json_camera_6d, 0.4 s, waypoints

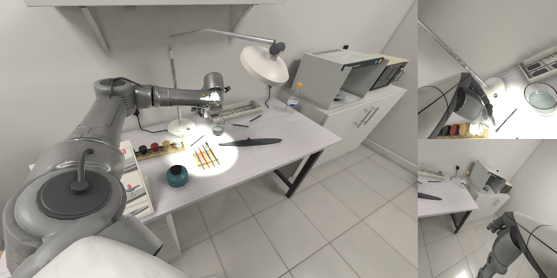R 559 74 326, 0 75 66, 57 -54 62, 104, tips 9 -10 133, 25 112 135, 7 113 135, -11 113 131. L -40 -121 817, -1 75 66, 65 51 -57, 0, tips 18 -40 123, 19 -62 124, 7 -47 77, -11 -44 68. Base. Head 34 41. Camera 629, 0 -75 -66
{"right": {"position": [0.559, 0.074, 0.326], "rotation": [-0.825, -0.372, 0.426, 0.566, -0.545, 0.619], "gripper": 0.104, "thumb": [0.009, -0.010, 0.133], "index": [0.025, 0.112, 0.135], "middle": [0.007, 0.113, 0.135], "ring": [-0.011, 0.113, 0.131]}, "left": {"position": [-0.040, -0.121, 0.817], "rotation": [0.760, -0.428, 0.489, 0.650, 0.508, -0.566], "gripper": 0.000, "thumb": [0.018, -0.040, 0.123], "index": [0.019, -0.062, 0.124], "middle": [0.007, -0.047, 0.077], "ring": [-0.011, -0.044, 0.068]}, "base": [0.000, 0.000, 0.000], "head": [0.602, 0.720]}

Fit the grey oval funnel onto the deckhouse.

{"right": {"position": [0.560, 0.074, 0.326], "rotation": [-0.825, -0.372, 0.425, 0.565, -0.545, 0.619], "gripper": 0.104, "thumb": [0.009, -0.010, 0.133], "index": [0.025, 0.112, 0.135], "middle": [0.007, 0.113, 0.135], "ring": [-0.011, 0.113, 0.131]}, "left": {"position": [0.112, -0.109, 0.817], "rotation": [0.915, -0.273, 0.298, 0.404, 0.608, -0.684], "gripper": 0.000, "thumb": [0.018, -0.043, 0.122], "index": [0.019, -0.059, 0.123], "middle": [0.006, -0.047, 0.077], "ring": [-0.011, -0.044, 0.068]}, "base": [0.000, 0.000, 0.000], "head": [0.601, 0.720]}
